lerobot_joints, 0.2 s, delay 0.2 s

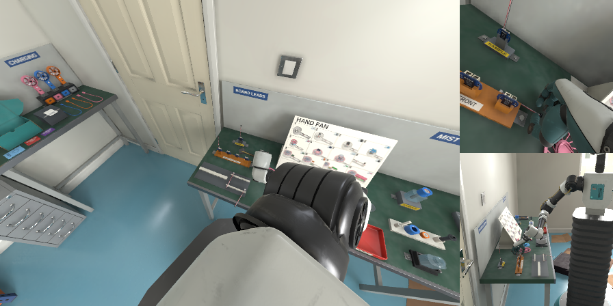R joints -31 42 98 -3 -60 101, 254 -534 802, 8 2 -100, 28 -96 0, 5, tips 17 33 107, 18 62 108, 7 44 74, -10 40 66, -21 39 60. Torso joints 444. Base. Head -48 52. Camera 40 -61 1540, 41 -45 -79, -74 -67 0
{"j1.pos": -30.8, "j2.pos": 41.7, "j3.pos": 97.5, "j4.pos": -2.8, "j5.pos": -60.2, "j6.pos": 100.6, "grip.pos": 5, "thumb_x.pos": 17.5, "thumb_y.pos": 32.7, "thumb_z.pos": 106.5, "index_x.pos": 18.2, "index_y.pos": 61.6, "index_z.pos": 107.5, "middle_x.pos": 6.7, "middle_y.pos": 43.5, "middle_z.pos": 73.8, "ring_x.pos": -9.6, "ring_y.pos": 40.0, "ring_z.pos": 65.8, "little_x.pos": -21.0, "little_y.pos": 39.3, "little_z.pos": 59.8, "t1.pos": 444.3, "forward.pos": 0.0, "left.pos": 0.0, "turn_left.pos": 0.0, "pan.pos": -48.0, "tilt.pos": 52.0}

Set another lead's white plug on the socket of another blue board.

{"j1.pos": -29.6, "j2.pos": 40.3, "j3.pos": 96.0, "j4.pos": -3.8, "j5.pos": -59.9, "j6.pos": 99.4, "grip.pos": 5, "thumb_x.pos": 17.5, "thumb_y.pos": 32.5, "thumb_z.pos": 107.0, "index_x.pos": 18.2, "index_y.pos": 61.7, "index_z.pos": 107.5, "middle_x.pos": 6.6, "middle_y.pos": 43.7, "middle_z.pos": 73.6, "ring_x.pos": -9.6, "ring_y.pos": 40.0, "ring_z.pos": 65.3, "little_x.pos": -20.8, "little_y.pos": 39.4, "little_z.pos": 59.9, "t1.pos": 444.3, "forward.pos": 0.0, "left.pos": 0.0, "turn_left.pos": 0.0, "pan.pos": -48.0, "tilt.pos": 52.0}
